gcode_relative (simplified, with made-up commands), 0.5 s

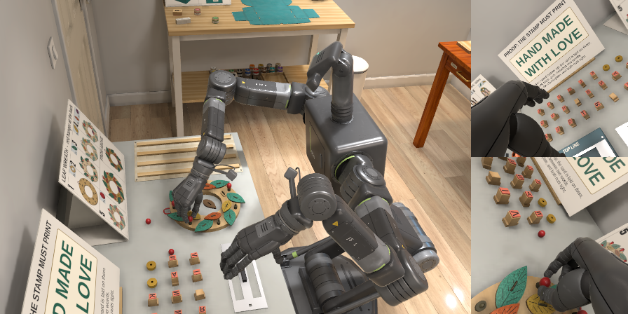R 527 90 864, 2 2 -100, 78 62 3, 5, tips 15 33 125, 16 61 126, 7 43 70, -10 41 62, -22 40 56. L 424 480 1109, 2 0 -100, -100 0 -2, 96, tips 15 12 123, 21 -106 124, 4 -106 125, -13 -107 122, -28 -104 102. Base. Camera 597 1098 1898, -16 -77 -62, -98 17 3

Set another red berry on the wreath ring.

T1 G91 G1 X0.0 Y0.0 Z0.0 A0.0 B0.0 C0.0 S11.6
T1 M100 (thumb) -0.5 -8.1 0.7
T1 M100 (index) -0.1 7.4 0.6
